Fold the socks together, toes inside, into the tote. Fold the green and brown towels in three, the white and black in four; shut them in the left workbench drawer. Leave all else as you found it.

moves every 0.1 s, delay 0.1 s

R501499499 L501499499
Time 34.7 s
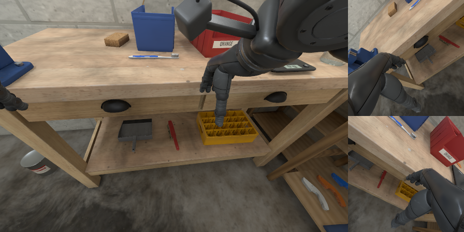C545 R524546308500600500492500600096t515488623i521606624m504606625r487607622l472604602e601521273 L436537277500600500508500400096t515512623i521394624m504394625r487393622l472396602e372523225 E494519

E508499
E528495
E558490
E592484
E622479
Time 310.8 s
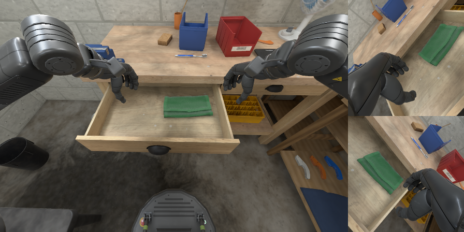C554 R550575328500600500468500595050t514514624i521579625m504579625r487580622l472582609e624553271 L461575329500600500464500407051t515486624i521420625m504421625r488420621l473418609e382554281 E500546

hold
R500499499
L500499499
B501498497
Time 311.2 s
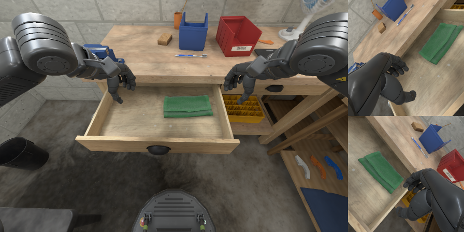C554 R550575327500600499468501595050t514514624i521579625m504579625r487580622l472582609e624553270 L460575328500600500464500407051t515486624i521420625m504421625r488420621l473418609e381553280 E500546

B502491490
B505481479
B507470466
B509460455
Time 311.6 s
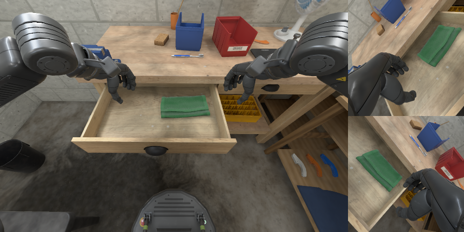C553 R550574327501600499468501595050t514514624i521579625m504579625r487580622l472582609e626553271 L460575328501600500464500407051t515486624i521420625m504421625r488420621l473418609e383553280 E500546

B510451446
B512443438
B513438431
B513433425
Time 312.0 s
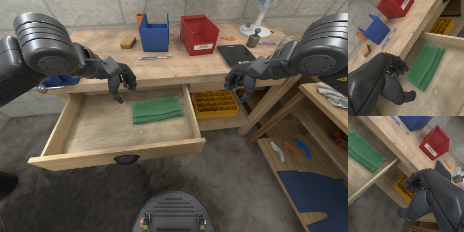C554 R550575327500600499468501595050t514514624i521579625m504579625r487580622l472582609e625553270 L460575328500600500464500407051t515486624i521420625m504421625r488420621l473418609e382553280 E500546

B513430421
B513430421
B514430421
B513432424
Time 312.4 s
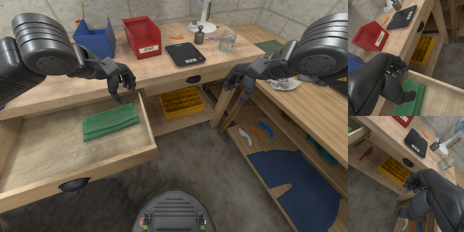C554 R550575327500600499468501595050t514514624i521579625m504579625r487580622l472582609e624553270 L460575328500600500464500407051t515486624i521420625m504421625r488420621l473418609e381553279 E500546

B513436429
B512440433
B511448441
B509456450
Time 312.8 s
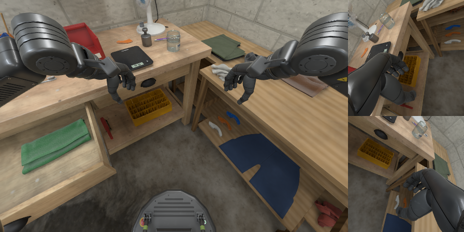C554 R550575327500600499468501595050t514514624i521579625m504579625r487580622l472582609e624553270 L460575328500600500464500407051t515486624i521420625m504421625r488420621l473418609e380553279 E500546

B508465460
B506475472
B504486483
B502495492
